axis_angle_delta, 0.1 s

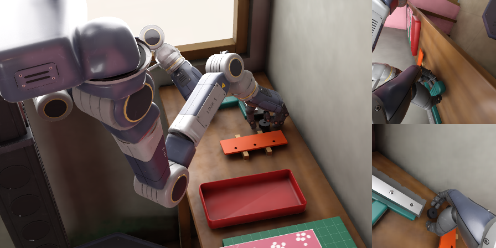R 501 -20 816, 1 1 -100, 98 -21 1, 41, tips 15 19 124, 24 75 125, 6 75 125, -10 41 61, -22 40 57. L 399 115 822, 64 2 -76, 10 99 11, 27, tips 16 -25 124, 24 -67 125, 6 -66 125, -10 -43 56, -22 -42 51. Base. Camera -40 -807 1638, 28 70 -66, 92 -40 -3

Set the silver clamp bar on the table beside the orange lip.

right position: 0.0 0.0 0.0; gripper: 4.2; thumb: 0.0 0.0 0.0; index: 0.0 0.0 0.0; middle: 0.0 0.0 0.0; ring: 0.0 0.1 0.3; little: 0.0 0.0 0.2
left position: 0.0 0.0 0.0; rotation: 0.91 -0.06 -0.40 0.1; gripper: 1.2; thumb: 0.2 -3.4 -1.3; index: -0.3 1.8 -0.6; middle: 0.0 1.7 -0.7; ring: 0.0 0.1 0.0; little: 0.1 0.1 0.0
base: 0.0 0.0 0.0
